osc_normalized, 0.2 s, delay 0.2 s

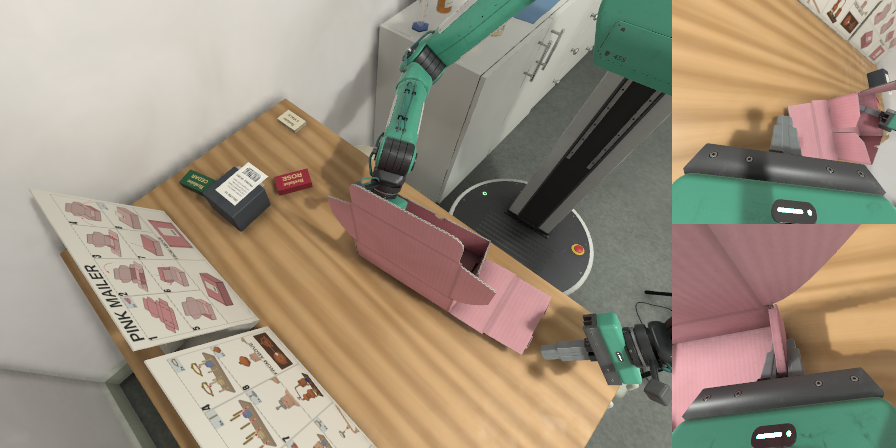R 646 -282 27, 54 12 -84, 6 -99 -10, 9. L 625 145 63, 48 -58 -66, -27 -81 52, 0. Base. Camera 952 -47 770, -33 -37 -87, -68 73 -6

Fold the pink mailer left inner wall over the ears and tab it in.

[-0.003, 0.004, 0.000, -0.034, -0.008, 0.000, 1.00, 0.006, -0.108, 0.054, 0.083, -0.001, 0.052, 0.76, 0.000, 0.000, 0.000]
